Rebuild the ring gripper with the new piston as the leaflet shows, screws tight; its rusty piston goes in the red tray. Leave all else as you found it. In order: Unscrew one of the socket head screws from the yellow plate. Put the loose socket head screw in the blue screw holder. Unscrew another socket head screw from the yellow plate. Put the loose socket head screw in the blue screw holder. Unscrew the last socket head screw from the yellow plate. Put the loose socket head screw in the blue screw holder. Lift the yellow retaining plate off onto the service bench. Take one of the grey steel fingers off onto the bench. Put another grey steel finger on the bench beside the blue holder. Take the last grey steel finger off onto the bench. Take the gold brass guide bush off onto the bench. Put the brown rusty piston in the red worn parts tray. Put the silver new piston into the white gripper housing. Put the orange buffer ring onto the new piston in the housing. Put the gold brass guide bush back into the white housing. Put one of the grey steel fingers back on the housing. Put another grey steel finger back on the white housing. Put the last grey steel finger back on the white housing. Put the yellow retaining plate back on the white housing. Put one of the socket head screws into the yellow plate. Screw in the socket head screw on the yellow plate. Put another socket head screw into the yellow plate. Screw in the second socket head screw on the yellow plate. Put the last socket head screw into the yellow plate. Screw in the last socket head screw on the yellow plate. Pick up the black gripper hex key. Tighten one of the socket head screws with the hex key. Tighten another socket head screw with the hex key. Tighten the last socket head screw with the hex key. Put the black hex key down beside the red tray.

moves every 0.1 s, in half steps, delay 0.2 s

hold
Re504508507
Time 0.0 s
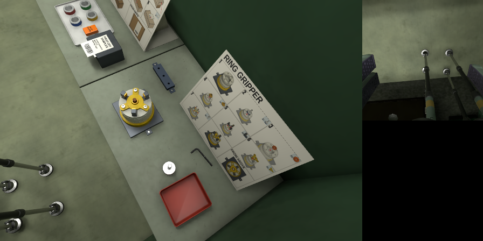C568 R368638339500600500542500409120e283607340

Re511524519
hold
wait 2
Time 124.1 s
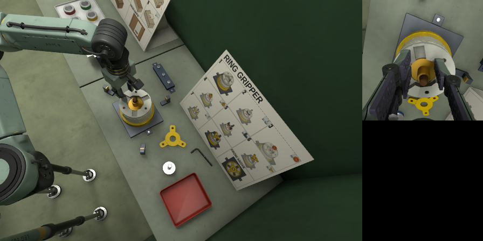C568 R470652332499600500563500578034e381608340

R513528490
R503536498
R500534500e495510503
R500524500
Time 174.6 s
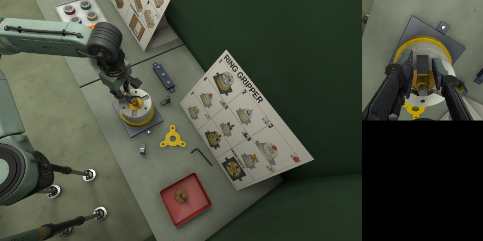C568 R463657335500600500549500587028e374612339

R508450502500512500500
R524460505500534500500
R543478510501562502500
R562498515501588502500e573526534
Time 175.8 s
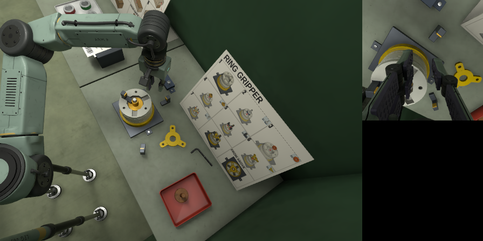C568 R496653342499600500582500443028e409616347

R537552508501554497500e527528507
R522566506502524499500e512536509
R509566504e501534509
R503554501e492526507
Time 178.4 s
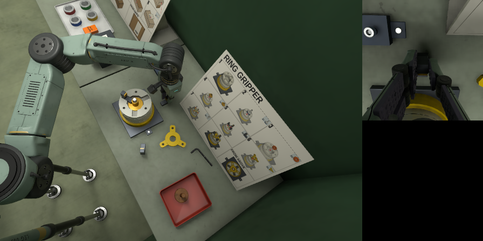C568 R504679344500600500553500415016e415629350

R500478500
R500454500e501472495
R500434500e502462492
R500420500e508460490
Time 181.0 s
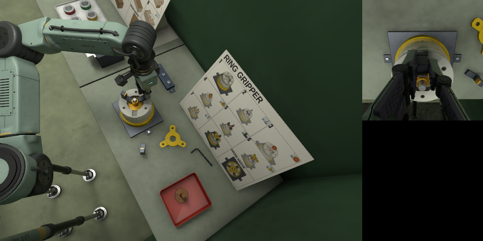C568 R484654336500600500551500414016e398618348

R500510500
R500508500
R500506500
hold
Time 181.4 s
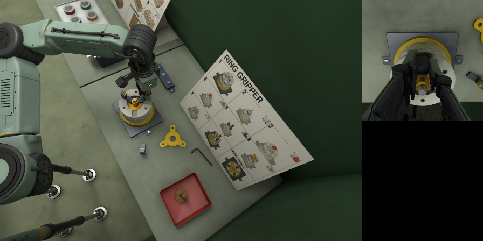C568 R484657336500600500551500414016e397620348

R500500500
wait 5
R500500500500500500512
hold
hold
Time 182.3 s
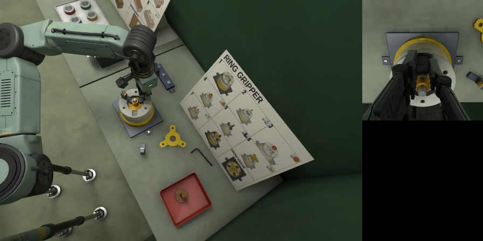C568 R484657336500600500551500414016e397620348

hold
hold
R500482500e495474491
R499456498e494446482
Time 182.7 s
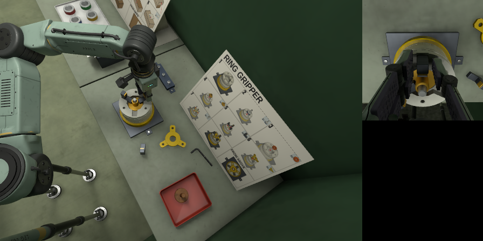C568 R484657336500600500551500414028e397620348

R498446489500510500500e498454485
R498452478500524500500e507476491
R500482456500552500500e514506504
R499512436500584500500e515522510
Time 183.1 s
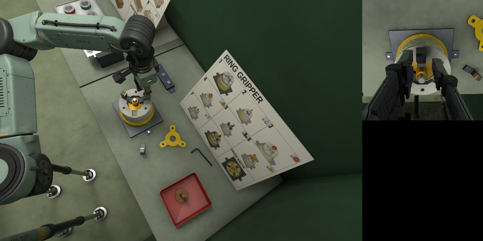C568 R483647333500600500544500410028e397611345

R497534423500602500500e511516507
R497544416500610500500e516516507
R496546414500610500500e519510505
R497546411498610501500e531524510
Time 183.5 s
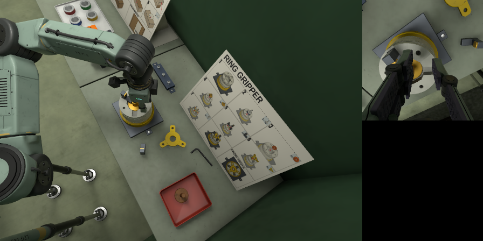C568 R483653318500600501475501403028e400615347

R497546411498610501500e542532512
R497546416498610501500e543520507
R496544421498604501500e544516504
R496538430500590500500e548528507
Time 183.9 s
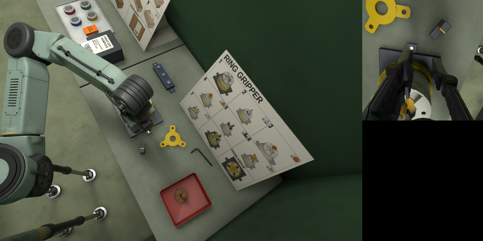C568 R482663299500600500412500453028e409619348

R499534454499558498500e538534505
R498530478497526499500e518526503
R499520491498510501500e506514503
hold
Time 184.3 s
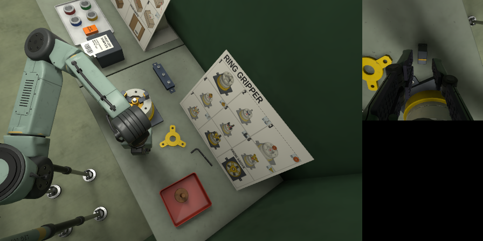C568 R481671288500600500400500498028e416625349

hold
hold
R501516502
R501532502500502500500
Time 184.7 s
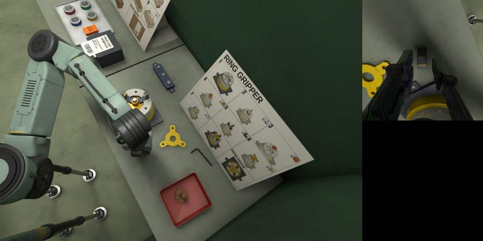C568 R481671288500600500400500499028e417625349

R501536502
R500532500500502500500
R500518500
hold
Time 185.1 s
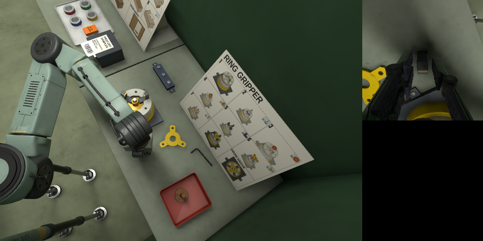C568 R481678288500600500400500500028e417629350

hold
R500500500500500500472
hold
hold
hold
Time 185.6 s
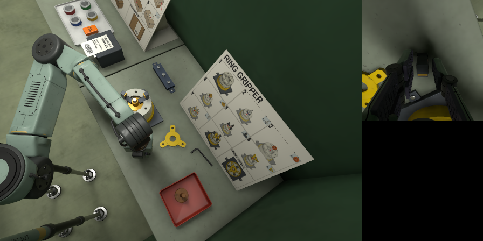C568 R481679288500600500400500501023e417630350

hold
hold
hold
hold
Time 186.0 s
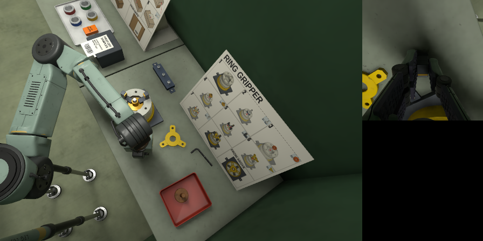C568 R481679288500600500400500501016e417630350

R500496500
R500474500e496480498
R500446500
R500424500
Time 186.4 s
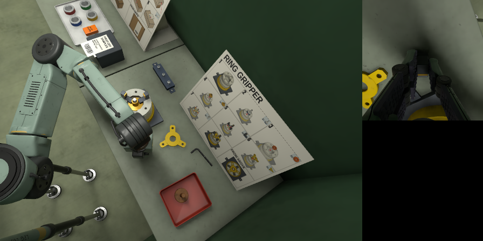C568 R482677288500600500400500501016e417628350

R499416503
R497412511500500500500e482438485
R494414522e464428482
R485430550e448462491
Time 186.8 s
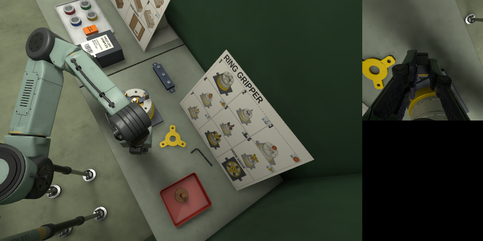C568 R481660289500600500400500501016e415619348

R479450579500498500500e437496500
R476468598e420492494
R475478603e423494492
R477494583503498501500e444506496
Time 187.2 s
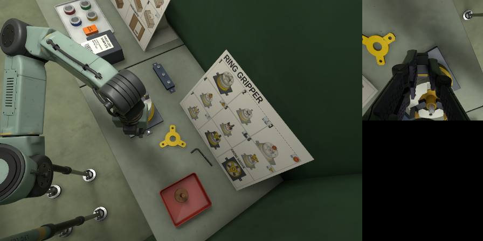C568 R478648304500600499400500500016e402613346

R484508560e458500495
R493524532e469488490
R496530514e478494494
R499522505e490502499
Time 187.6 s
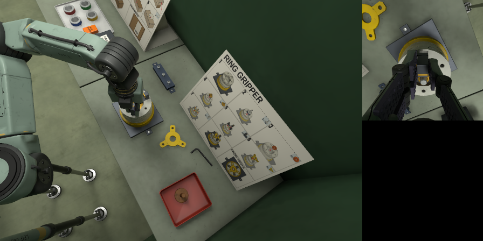C568 R474649318500600500400500499016e392613345

hold
hold
R499498498500498500500
hold
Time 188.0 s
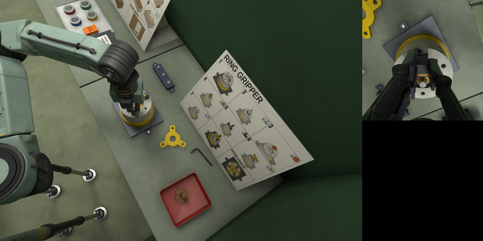C568 R474652318500600500400500499016e390613345

hold
R502500499
R502502499
R500506500
R500508500500502500500
